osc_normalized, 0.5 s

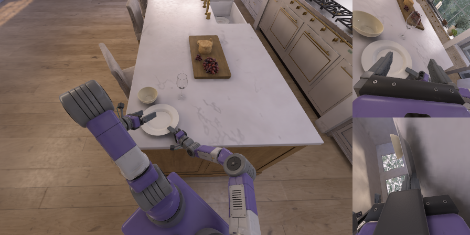R 348 416 958, 9 97 -22, -2 -22 -98, 5. L 259 491 1147, 91 5 -41, 24 -87 44, 94. Camera 22 50 1816, 41 38 -83, 69 -73 0

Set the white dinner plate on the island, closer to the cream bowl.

[0.001, 0.002, -0.002, -0.027, 0.006, 0.000, 0.19, 0.000, 0.000, 0.000, 0.000, 0.000, 0.000, -1.00]
